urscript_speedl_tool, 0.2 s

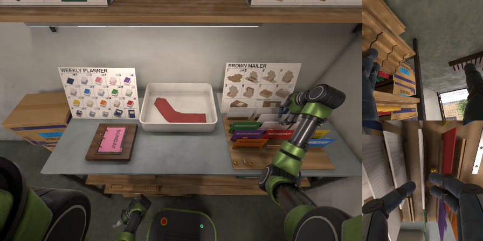R 504 579 451, 3 100 3, 5 2 -100, 20, tips 0 -19 145, 12 18 147, -12 18 147. L -352 1061 88, -48 87 14, -52 -16 -84, 126, tips 0 75 145, 12 -74 147, -12 -74 147. Base. Head 6 53. Camera 1522, 0 80 61, 100 0 0

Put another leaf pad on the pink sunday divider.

speedl(in_tool([0.003, 0.002, 0.004, -0.03, -0.01, 0.04]), a=5) # right
rq_move(214) # right
set_thumb([0.000, 0.000, 0.000]) # right
set_index([0.000, 0.000, 0.000]) # right
set_middle([0.000, 0.000, 0.000]) # right
speedl(in_tool([0.000, 0.000, 0.000, 0.00, 0.00, 0.00]), a=5) # left
rq_move(0) # left
set_thumb([0.000, 0.000, 0.000]) # left
set_index([0.000, 0.000, 0.000]) # left
set_middle([0.000, 0.000, 0.000]) # left
set_base([0.000, 0.000, 0.00])
set_head([0.00, 0.00])
